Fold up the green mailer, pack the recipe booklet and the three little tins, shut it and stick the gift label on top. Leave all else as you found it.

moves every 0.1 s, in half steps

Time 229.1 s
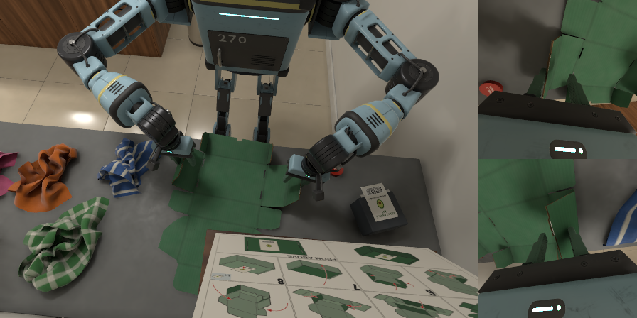C564 R464698343521598497404521518042e393643396 L544699329479598503404479517042e616638376

R575454486498500490494 L425454512502500510494
R586464484497500480500 L415464514503500518500
R590478483495500472500 L410478517505500528500e474510488
R594496482495500468500 L406496518506500534500e476522490
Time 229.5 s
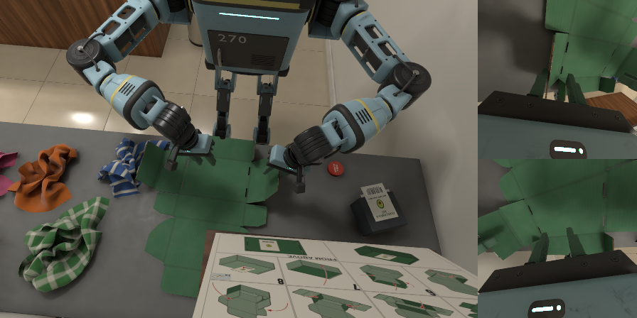C564 R482691340536593494408536517036e401643390 L526692332465593506408464517036e610638373

R581506485493500473500 L417504514505500530500
R510502498499500496500 L490502502503500504500
R433488511503500520500e474468512 L567488487496500478500
R392496520505500530500e456462526 L608498480493500469500
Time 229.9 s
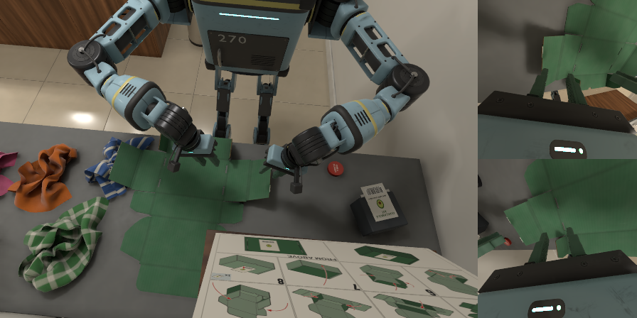C564 R480691340534594494408535517036e402643390 L528691331466594506407466517036e609638372

R388518523505500528500 L610518482495500472500
R396538519504500522500 L605538483497500480500
R410544507502500514500 L587544475498500486500
R430534469 L554532446e493506495
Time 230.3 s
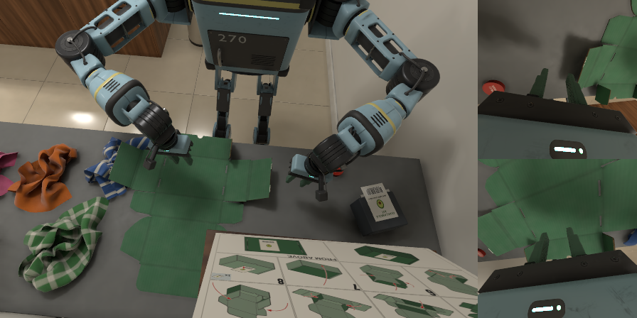C564 R459699342521598496404521517036e393642397 L549699326479598504404479517036e617638377

R453514425 L518512412e451500472
R470506404 L493504398e423502462
R480508404500500502500 L484508403
R489508435 L487506435
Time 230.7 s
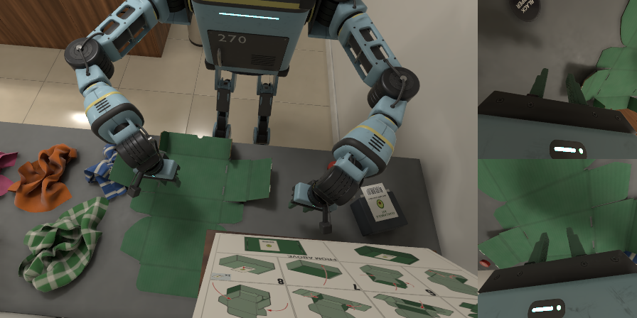C564 R453700323521598497404521518036e400643391 L548700306480598504404479517036e602639370

R496504474 L493504473
hold
hold
L487504529503498516512
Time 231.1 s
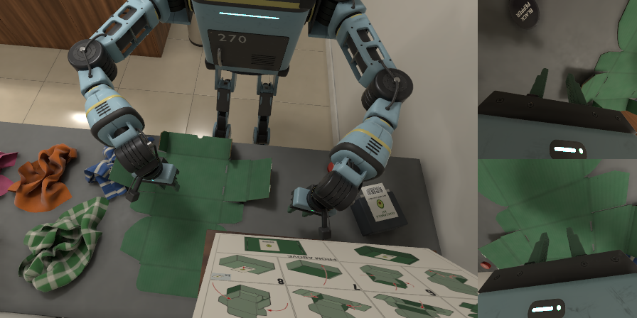C564 R452700322520598497404521518036e402643390 L547700305479598503404478517036e598640369

L475506555505496530500
L473506569504496536500
L471502570504496538500
L469502570506496537500e565528540
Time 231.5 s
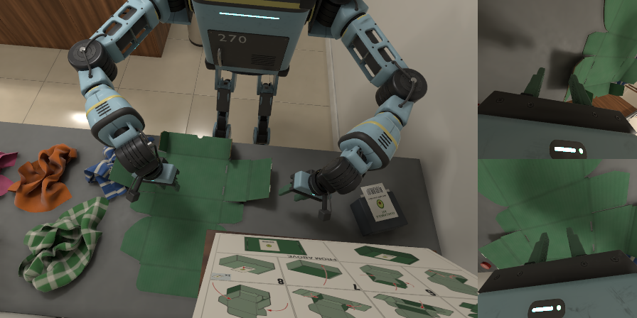C564 R453700322520598497404521518036e402643390 L541701319454589506412454513048e613646375

L468504566506496537500e557528539
L465514559506496537500e543538538
L460524549506498537500e526546532
L453534536506498536500
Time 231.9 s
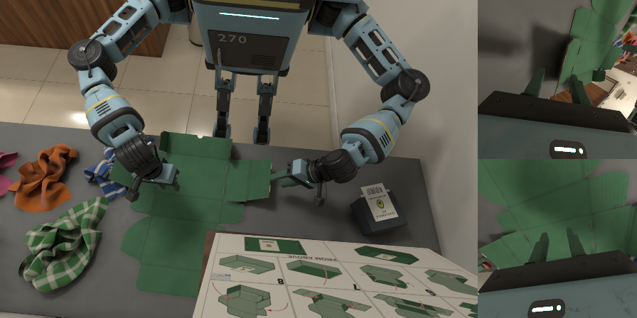C564 R452700322520598496404521518036e402643390 L533705331432573508428431509048e622653383

L449540523505498530500
L455534511503498518500
L464528506
L482516501
